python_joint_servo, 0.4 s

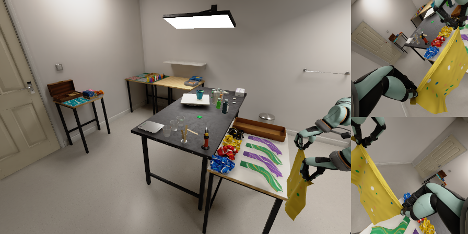R joints 120 65 -80 110 112 -88 88, 509 -97 1133, 0 0 -100, 98 22 0, 0, tips 13 29 105, 18 40 105, 4 41 105. L joints 149 63 -118 111 116 -61 78, 508 107 1132, 0 0 -100, -98 20 0, 0, tips 12 -32 105, 18 -41 105, 4 -39 106. Torso joints 209. Base. Camera 729 742 1615, 43 -78 -45, -88 -48 0
right.servo_j([2.094, 1.141, -1.388, 1.924, 1.956, -1.535, 1.543])
right.gripper.move(0.000)
right.move_thumb(0.013, 0.029, 0.105)
right.move_index(0.018, 0.040, 0.105)
right.move_middle(0.004, 0.041, 0.105)
left.servo_j([2.597, 1.097, -2.057, 1.929, 2.024, -1.062, 1.367])
left.gripper.move(0.000)
left.move_thumb(0.012, -0.032, 0.105)
left.move_index(0.018, -0.041, 0.105)
left.move_middle(0.004, -0.039, 0.106)
torso.move(0.209)
base.move(0.000, 0.000, 0.000)

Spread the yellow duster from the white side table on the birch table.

right.servo_j([2.090, 1.147, -1.387, 1.928, 1.953, -1.532, 1.539])
right.move_thumb(0.016, 0.059, 0.090)
right.move_index(0.015, 0.022, 0.095)
right.move_middle(0.004, 0.031, 0.100)
left.servo_j([2.597, 1.092, -2.057, 1.929, 2.021, -1.062, 1.371])
left.move_thumb(0.016, -0.062, 0.090)
left.move_index(0.015, -0.024, 0.096)
left.move_middle(0.005, -0.029, 0.099)
base.move(0.007, 0.091, -0.001)
